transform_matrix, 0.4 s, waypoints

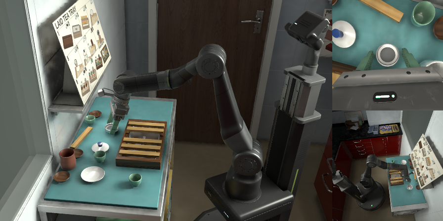R 504 -378 41, 34 -6 -94, -19 -98 0, 72. Base. Camera 884 890 927, -39 -76 -52, -90 44 2
matrix: 0.922 -0.189 0.338 0.504 -0.179 -0.982 -0.061 -0.378 0.343 -0.005 -0.939 0.041; gripper: 0.072
base: 0.000 0.000 0.000

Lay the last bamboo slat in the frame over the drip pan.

matrix: 0.891 -0.264 0.370 0.507 -0.244 -0.965 -0.099 -0.379 0.383 -0.002 -0.924 0.069
